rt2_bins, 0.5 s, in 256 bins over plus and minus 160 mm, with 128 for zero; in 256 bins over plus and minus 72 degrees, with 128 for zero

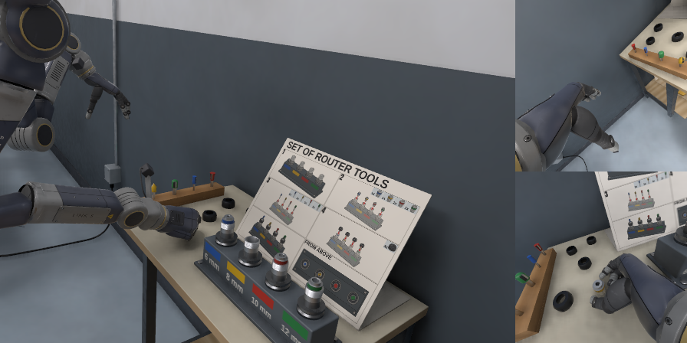R 429 -105 27, 38 66 -65, 87 -50 0, 25, tips 15 19 124, 15 75 126, 6 44 74, -10 40 66, -21 39 60. L 383 340 219, 0 0 -100, -98 19 0, 96, tips 15 12 123, 21 -106 124, 4 -106 125, -13 -107 122, -28 -104 102. Base. Camera -28 -929 529, 61 72 -34, 78 -61 11

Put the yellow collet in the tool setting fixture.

0 128 128 128 128 128 128 223 128 134 128 128 119 128 128 128 128 128 128 128 128 128 128 128 128 128 128 128 128 0 128 128 128 128 128 128 128 128 128 128 128 128 128 128 128 128 128 128
